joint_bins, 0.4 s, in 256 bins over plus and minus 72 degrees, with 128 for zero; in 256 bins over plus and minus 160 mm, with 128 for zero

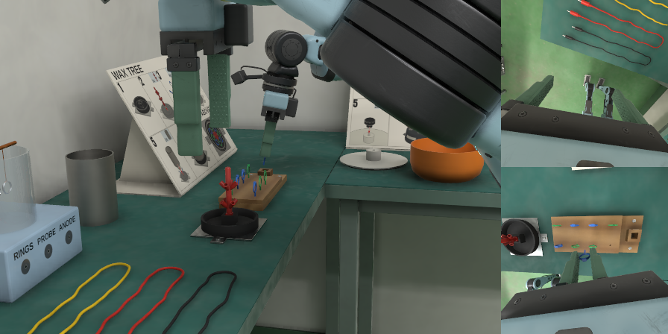R joints 133 77 -91 102 93 -85 19, 512 -445 102, 20 9 -98, 12 -99 -6, 21. L joints 161 48 -95 100 119 -108 55, 459 260 292, 0 0 -100, 0 -100 0, 110. Torso joints 311. Base. Camera 309 859 416, 17 -95 -26, -98 -17 -2

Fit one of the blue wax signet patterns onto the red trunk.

121 135 130 152 126 162 115 40 127 128 128 129 128 129 128 255 131 128 128 128
